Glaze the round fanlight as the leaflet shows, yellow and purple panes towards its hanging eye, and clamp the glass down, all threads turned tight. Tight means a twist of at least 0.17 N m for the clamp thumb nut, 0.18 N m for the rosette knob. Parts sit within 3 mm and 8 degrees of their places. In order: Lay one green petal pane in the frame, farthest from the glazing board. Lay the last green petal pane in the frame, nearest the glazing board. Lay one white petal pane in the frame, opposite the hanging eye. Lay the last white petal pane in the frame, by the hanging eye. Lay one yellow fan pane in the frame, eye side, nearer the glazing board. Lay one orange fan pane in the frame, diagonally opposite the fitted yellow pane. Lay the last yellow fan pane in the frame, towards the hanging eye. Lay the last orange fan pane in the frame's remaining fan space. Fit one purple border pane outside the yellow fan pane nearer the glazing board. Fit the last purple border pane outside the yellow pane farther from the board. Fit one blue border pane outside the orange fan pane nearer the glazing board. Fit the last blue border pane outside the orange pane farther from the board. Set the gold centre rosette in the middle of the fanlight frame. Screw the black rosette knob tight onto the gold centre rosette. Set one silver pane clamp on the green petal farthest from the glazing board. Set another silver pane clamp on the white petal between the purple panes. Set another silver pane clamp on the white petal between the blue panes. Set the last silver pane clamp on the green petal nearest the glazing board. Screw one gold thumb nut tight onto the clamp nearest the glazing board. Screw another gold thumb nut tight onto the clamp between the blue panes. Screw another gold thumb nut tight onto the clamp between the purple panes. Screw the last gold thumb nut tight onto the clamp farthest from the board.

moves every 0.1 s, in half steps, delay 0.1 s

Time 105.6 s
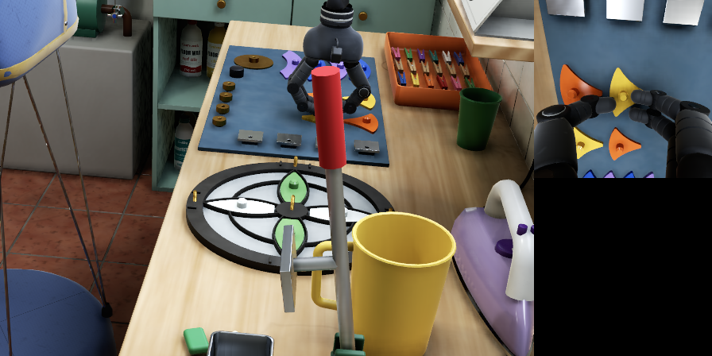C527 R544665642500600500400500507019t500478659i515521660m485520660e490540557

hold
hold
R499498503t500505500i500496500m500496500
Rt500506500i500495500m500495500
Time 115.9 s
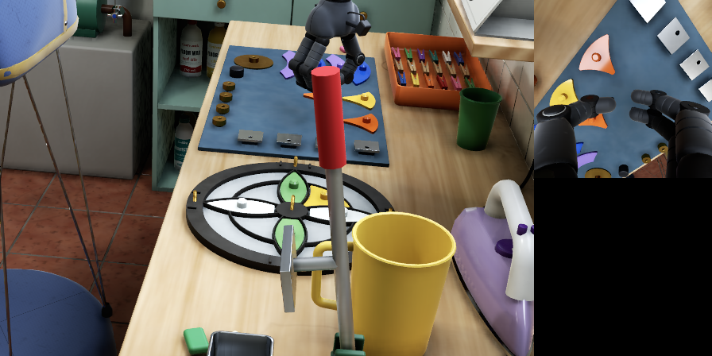C527 R543653647500600500420500441020t500478659i515521660m485521660e489530562

R506518605500502500500
R502524578e531520563
R500528544
R499520518
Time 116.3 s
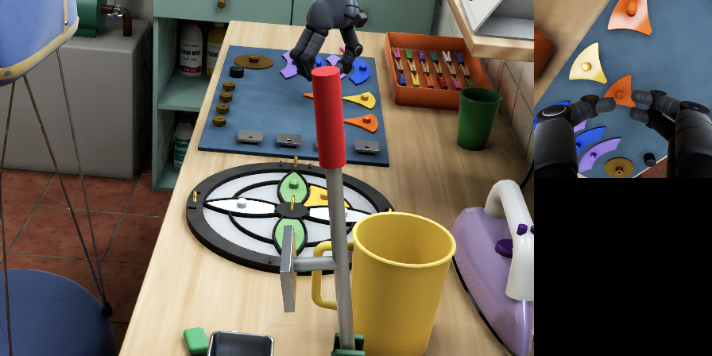C527 R545658669499600500419499442020t500478659i515521660m485521660e497534579

R499512503
hold
hold
R499498503
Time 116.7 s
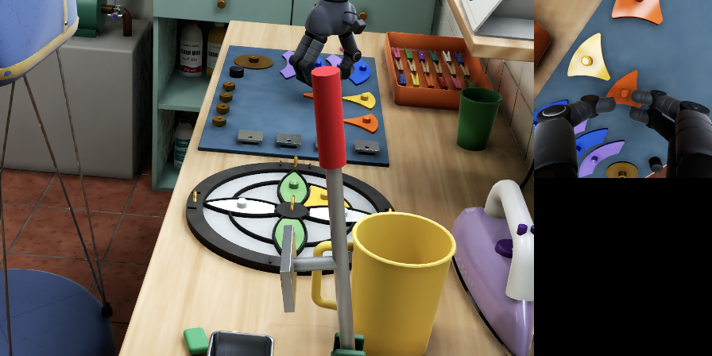C527 R545661671500600500419500442020t500478659i515521660m485521660e499536581

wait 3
R498498501
R498500501
hold
hold
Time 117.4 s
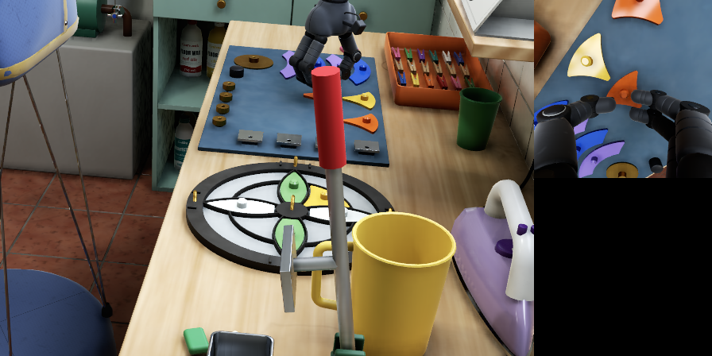C527 R545661671500600500419500442020t500478659i515521660m485521660e499536581

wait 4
R499500503
R497506503
R496514502
R496518502
R496516502
